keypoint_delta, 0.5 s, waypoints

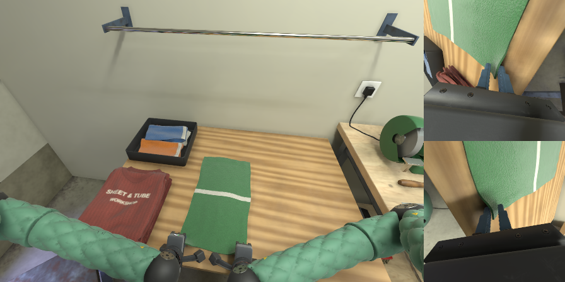R 99 726 248, 10 77 64, 11 -64 76, 17. L -104 725 279, 10 76 64, -11 65 -76, 18. Base. Head 0 41. Camera 1532, 0 66 75, 100 0 0

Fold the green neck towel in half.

R498487484498508490500498505 L497487485498507489500498502 B500500500 E501500
